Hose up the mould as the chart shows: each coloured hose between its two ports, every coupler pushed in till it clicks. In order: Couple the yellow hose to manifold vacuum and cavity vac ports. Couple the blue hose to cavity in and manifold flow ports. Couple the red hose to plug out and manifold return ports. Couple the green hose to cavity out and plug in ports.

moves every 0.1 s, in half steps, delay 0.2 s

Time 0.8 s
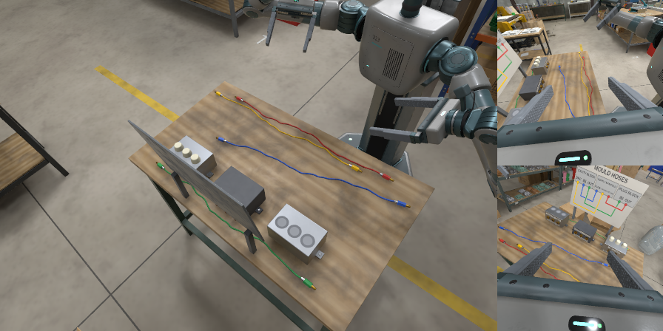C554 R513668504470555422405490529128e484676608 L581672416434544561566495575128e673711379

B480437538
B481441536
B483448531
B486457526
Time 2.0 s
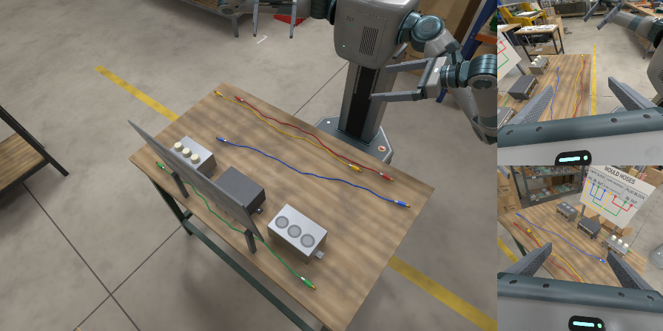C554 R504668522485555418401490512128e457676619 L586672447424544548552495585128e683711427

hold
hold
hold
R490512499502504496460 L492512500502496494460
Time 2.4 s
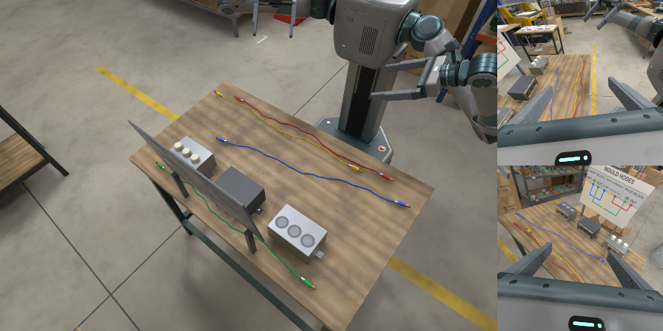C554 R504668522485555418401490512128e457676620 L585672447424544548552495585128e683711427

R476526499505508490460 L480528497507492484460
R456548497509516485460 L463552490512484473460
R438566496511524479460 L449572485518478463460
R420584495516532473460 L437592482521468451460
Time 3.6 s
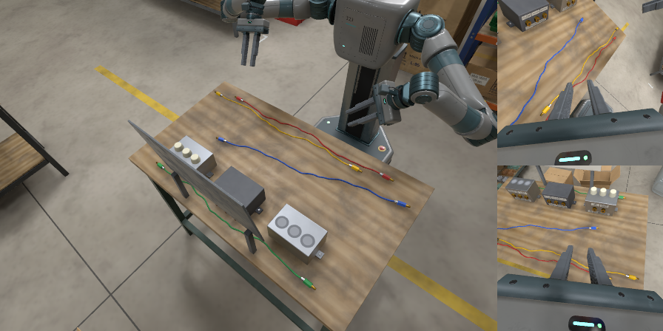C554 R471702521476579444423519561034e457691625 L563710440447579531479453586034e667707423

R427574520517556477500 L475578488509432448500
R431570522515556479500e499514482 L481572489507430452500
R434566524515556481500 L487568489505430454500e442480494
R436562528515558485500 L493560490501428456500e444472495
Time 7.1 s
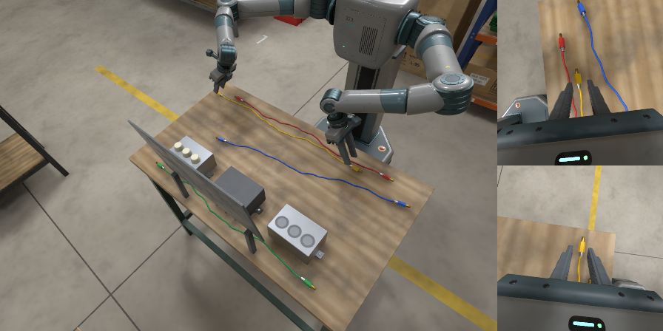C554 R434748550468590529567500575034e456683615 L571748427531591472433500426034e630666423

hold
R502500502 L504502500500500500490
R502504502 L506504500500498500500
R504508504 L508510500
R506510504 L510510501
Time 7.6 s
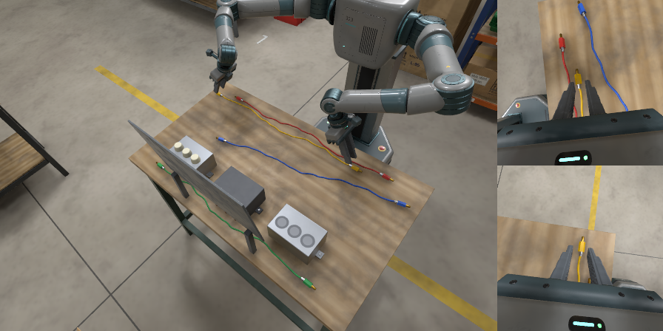C554 R434748550468590529567500575034e456683615 L572749427532591472433500426024e630667423

R506512504 L510512501
R504512504 L510512499
R502512504 L510512499498498500500
R502510506 L510512499
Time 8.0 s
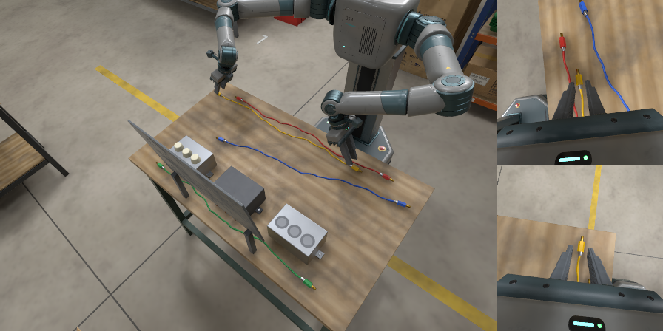C554 R435751551468590529567500574034e456684616 L573751427532591472434500425024e630668423

R500510506500502500500 L510512497
R500512506 L508514496
R498512506 L508514496
R498512506 L508514496
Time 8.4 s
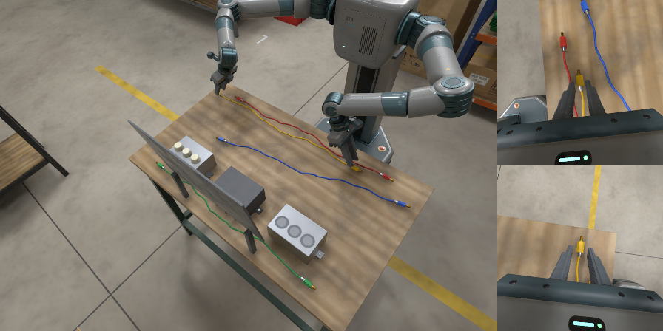C554 R434753551468590529567500574034e456685616 L574753427532590472434500425024e631669423

R496512506 L508512496
R496512506 L508512496
R496510506 L508512496
R498510506 L508512494
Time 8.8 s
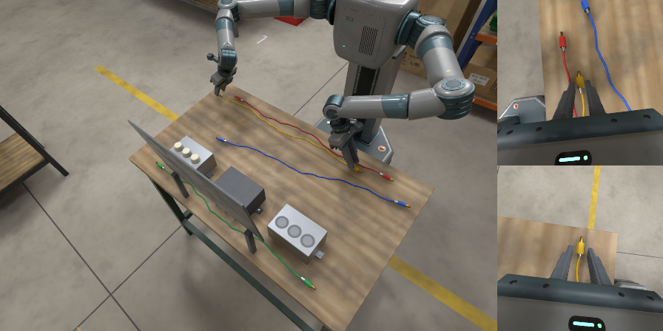C554 R433755552468590529567500574034e456686617 L575755426532590472434500424024e632670422

R498510506 L506512496
R498512504 L506512496
R498512504 L506514496
R500514504 L506514498
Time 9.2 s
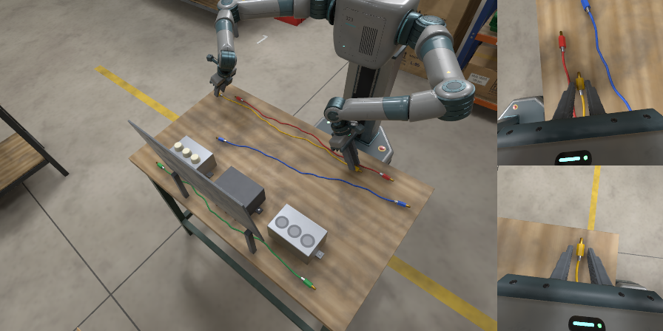C554 R433757553468590529567500574034e456687618 L576757425532590472434500425024e632672422

R502514502 L504514498
R502514502 L504514500
R502514502 L504516500
R502498500 L502498500
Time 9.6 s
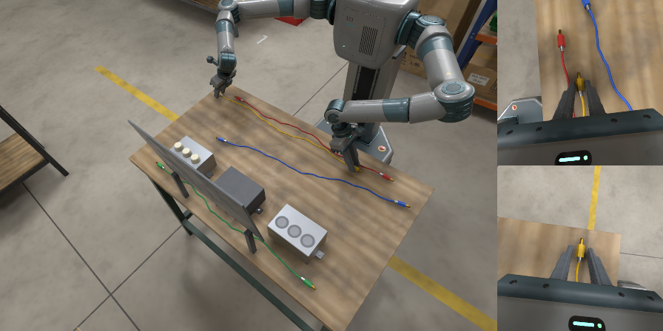C554 R432759553468590529567500574033e456688618 L576759425532590472434500425024e633673422

hold
hold
hold
hold
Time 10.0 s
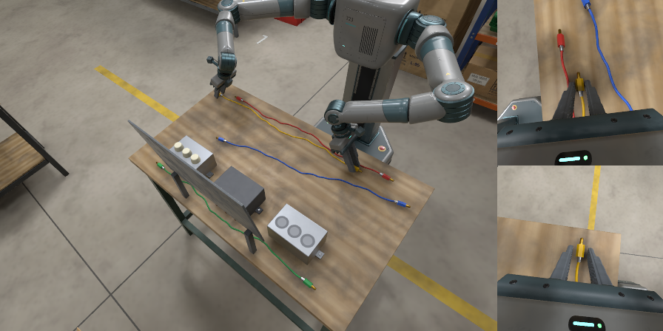C554 R432759553468590530567500574033e456688618 L576759425532590472434500425024e632673422

hold
R502498500500500500467 L502498500500500500476
hold
hold
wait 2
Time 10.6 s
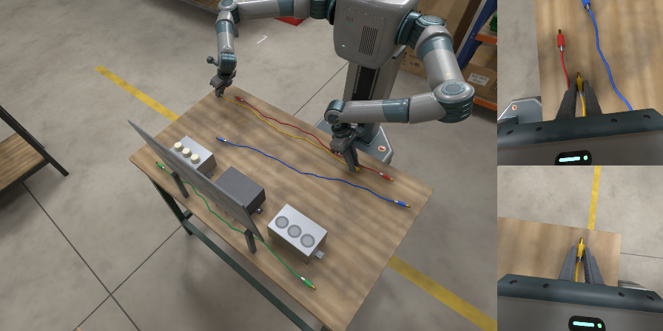C554 R432759553468590530567500574016e456688618 L576759425532590472434500425016e633673422

hold
R501480490500498500500 L494480496500502502500
R498460474500492500500 L483460489500506502500
R494438441500482500500 L464438470500516502500
R493426413500470500500 L449428453500528500500
R493426387500462500500 L438428438500538500500
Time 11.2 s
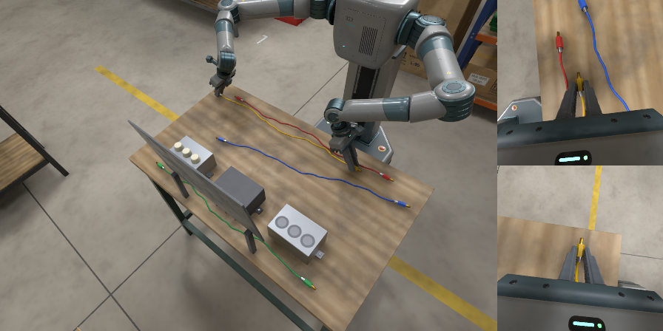C554 R432755550467590528565500576016e456686615 L574755423531591471432500427016e632671422

R496432374500456502500 L434434428500544500500
R498440366498454502500 L435442424500546500500
R502446362498454502500e506470402 L435448422498546502500e481476509
R508454360498454502500 L439456422498546502500e486480507
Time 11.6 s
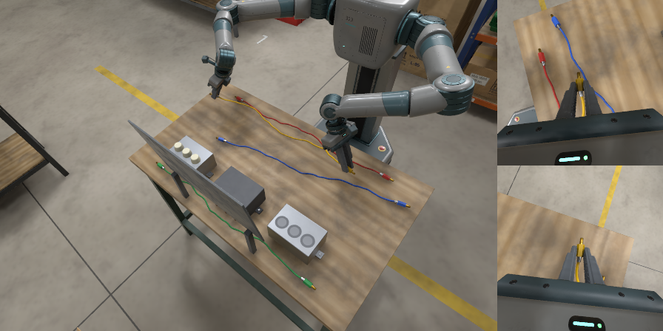C554 R430744529461590520544499590016e456682602 L562743411524591465416501445016e630666423

R513458359498454502500 L441460422498548502500
R521466357498454502500 L446466425498548502500
R529468357498452502500 L450470427498548502500
R539474358500452500500 L456476431498546502500
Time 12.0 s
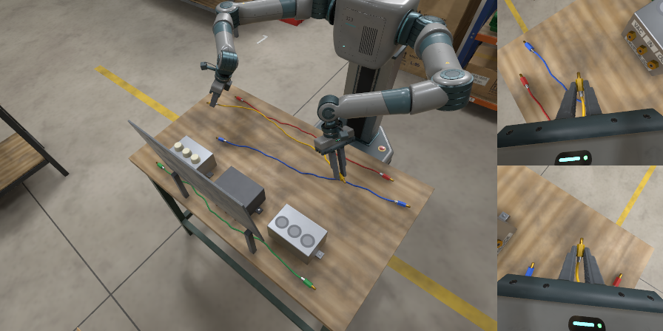C554 R432738506457590509520500598016e458677587 L553738399513591460405500468016e628663424

R547478361500452500500 L462480434500546502500
R554484363498454500500 L468484438500546502500
R560490365498454502500 L473490442500546502500
R566494368498454502500 L477494449498546502500
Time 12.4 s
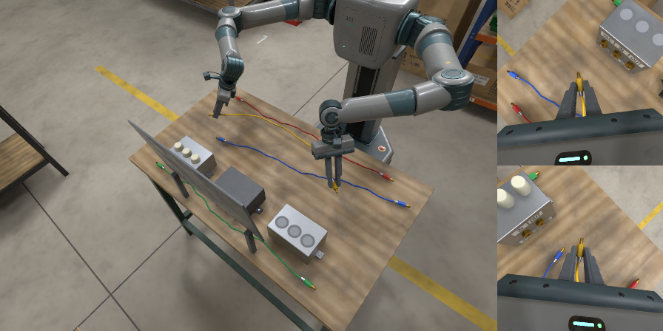C554 R439735484457590498495499600016e462676572 L546735388503591458400500493016e629663424

R572500370498454502500 L481500453498546500500
R578504374498454500500e541502414 L485504457498546500500
R582510377498454500500 L488510459500546500500
R585516381498452500500 L492516463500546502500
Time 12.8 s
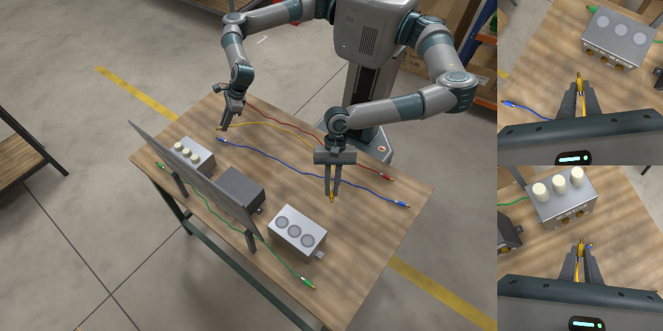C554 R448735466458590489473499596016e467676558 L543735381494591458401500515016e632665423

R589522383498452500500 L494522468500548502500
R589528387498452500500 L496528470500546502500
R591532389498454500500 L494532474498546502500e518528493
R589540393498454500500 L493540476498546500500
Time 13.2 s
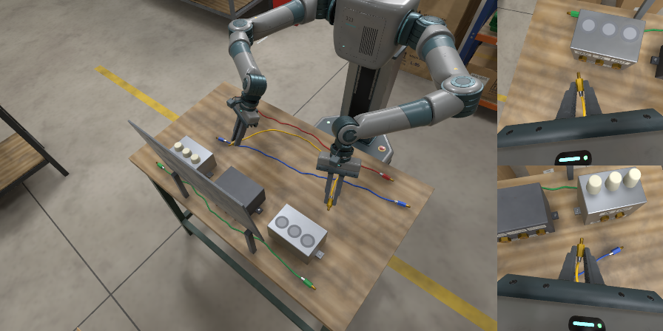C554 R462738447462590478449500586016e474678546 L542738375483591462408499540016e636669422

R586546397498456500500 L495544476498544500500
R572546408498464500500 L493546480500538500500
R557544423498472500500 L491542479500528502500
R535536444 L489536483
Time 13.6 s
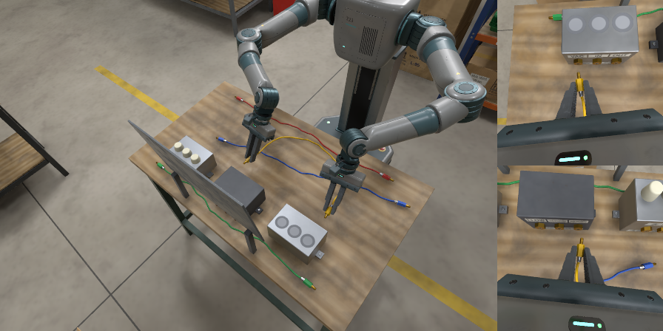C554 R475745430469590470430500572016e483683534 L541745371474591466420500561016e639674421

R516528463 L489528485
R505518480
R500508492500498500500
L498500502
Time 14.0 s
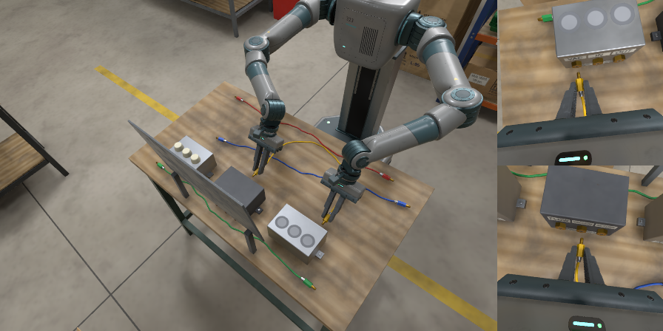C554 R480751422471590467425500567016e489686529 L540751368471590468425499566016e638678421

hold
hold
hold
hold
hold
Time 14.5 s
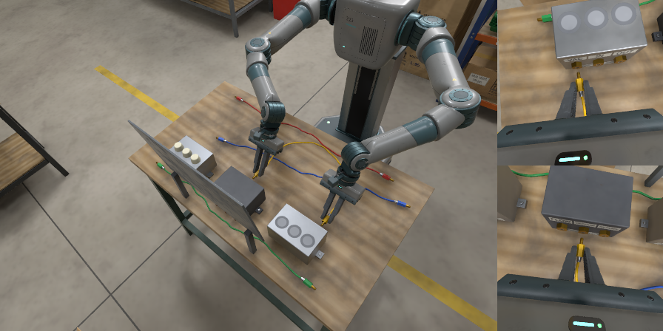C554 R480751421471590468425500566016e489687528 L539751368471590468425499566016e637678421

R500496506 L500496506
R498498506 L498494506
R498498506
hold
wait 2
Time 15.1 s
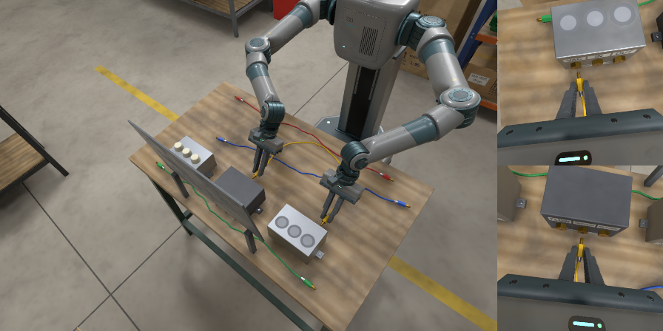C554 R479751422471590468425500566016e489687528 L539751368471590468425499566016e637678421

L502498502500502500500
R498498500 L502498500
R496498496 L500498496500502498500
R493498492 L498498492
R493498492 L496498492
R491498491 L494498492
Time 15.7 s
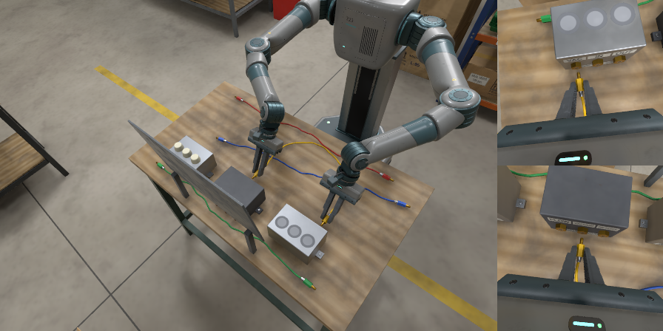C554 R479751421471590468425500566016e490687528 L539751367471591469425499567016e637678421

R491498491 L493498492500500500500
R491496491 L491496491
R491496491 L488496493
R491496491 L489496491
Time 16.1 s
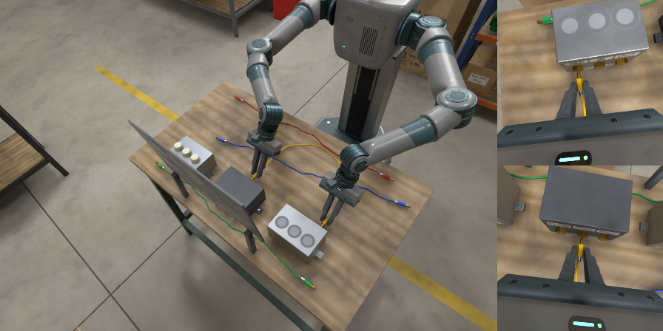C554 R477751419471590468425500566016e492687526 L538751365472591469425499567016e635679421

R491498491 L491498491
R489498491 L489498489
R487498489 L487498489
R487498487 L485498487
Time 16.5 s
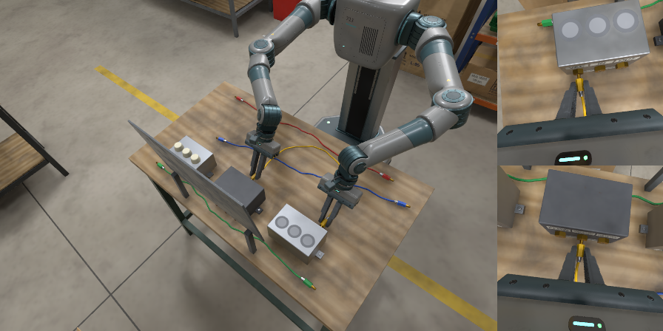C554 R476751418472590468425500566016e494687524 L537751364472591469425499567016e632679421

R487498489 L487498487
R485498485 L485498485
R483498483 L481498483
R481498481 L479498479
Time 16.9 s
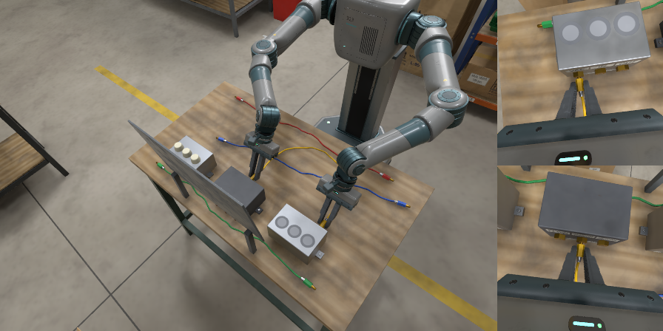C554 R475751417472591469425500566016e496687522 L536751363473591470426500567016e629680422

R481498481494500504500 L479500479
R483498483
R487498489 L487498487
R491498491 L491498491
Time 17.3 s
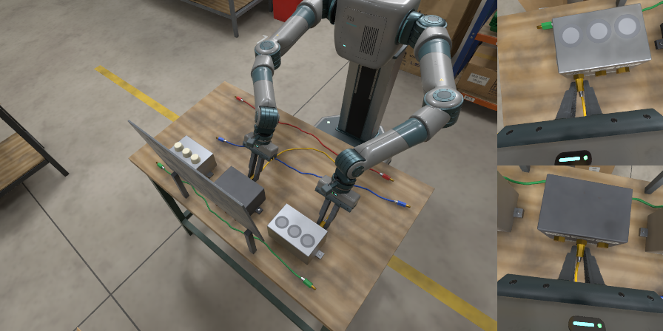C554 R475751416472591469425499566016e498688521 L535751362473592471425499567016e626680423

R494498496 L492498494
R498498500 L496498498
R500498504 L498498502
R502498506 L502498504
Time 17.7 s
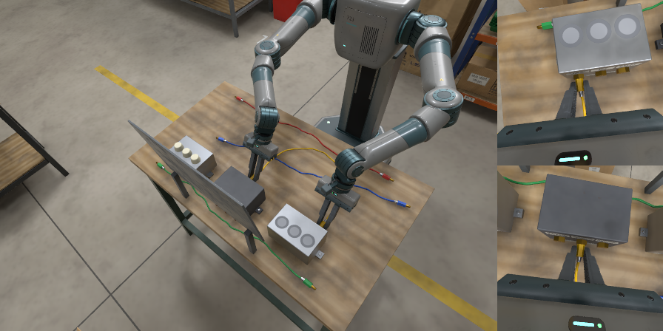C554 R475751416472591469425500567016e497688522 L535751362473592470425500567016e628680422

R504498508 L504498506
hold
hold
hold
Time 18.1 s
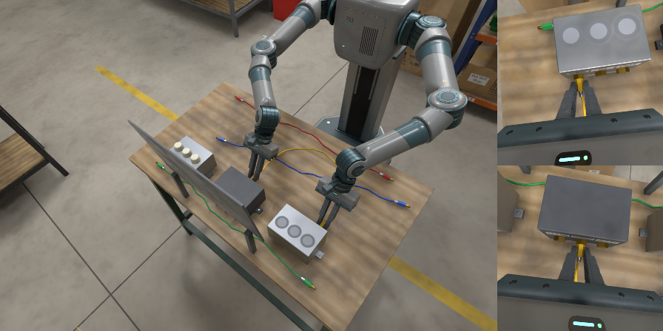C554 R475751416471590467425500566016e494687524 L535751362472591469425500567016e630679421

hold
R502496506500500500500 B500500500
hold
hold
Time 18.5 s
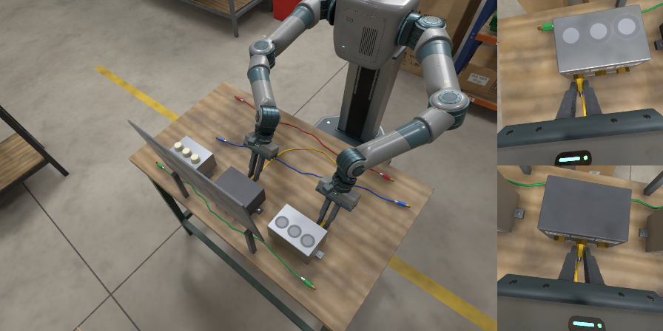C554 R475751416471590467425500566016e493687524 L535751362471591469426499567016e631679421

hold
R502496506500500500518 L502498506500500500518
R504496506
R504498506 L502496504
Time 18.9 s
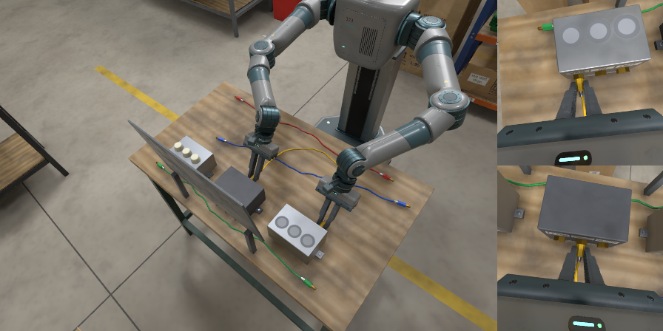C554 R475751416471590467425500566034e493687524 L535751362471591469426499567034e631679421

hold
hold
hold
hold
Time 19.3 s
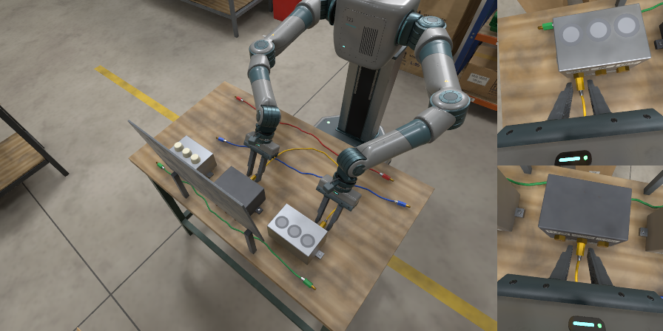C554 R475751416471590467425500566034e493687524 L535751362471591469426499567034e631679421

R503476516500504500500 L513474513500494500500
R502456528500508500500 L527454520500488500500
R497442544500518500500 L544442527500476500500
R493442554500526500500 L556442529500464500500
R484452559500532500500 L560454530500456500500
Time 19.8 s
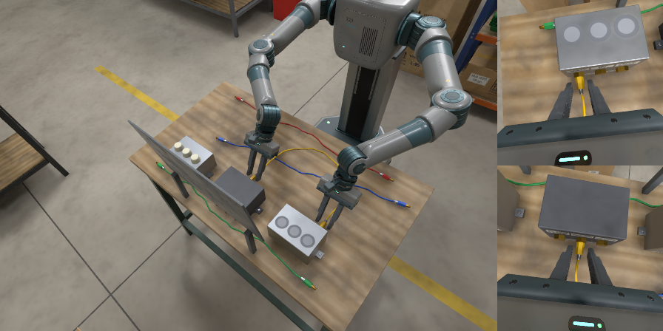C554 R475748418470590468427500568034e491684526 L537748364472591468423499564034e635676421

R478462561500536500500 L563462526500452498500
R474472561502538500500 L563472524500450498500
R472478560502538500500 L567476524500450498500
R472480562500538500500 L569480526500450500500
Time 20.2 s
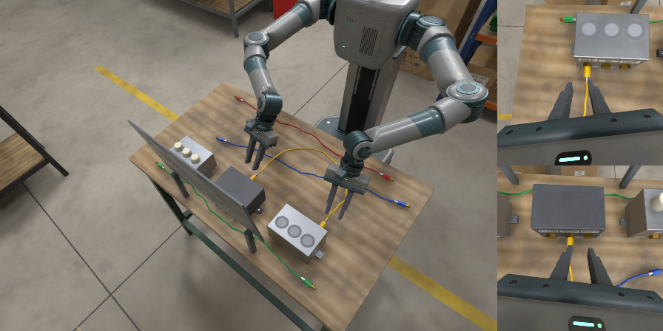C554 R472740428464590474442500581034e487680531 L548740368482591462409499542034e641671421

R470482562500538500500 L569482526500450500500
R470486564500538500500 L569484526500450500500
R468490562502538500500 L568488528500450498500e512480503
R468492562502538500500 L568490528500450498500e512482503
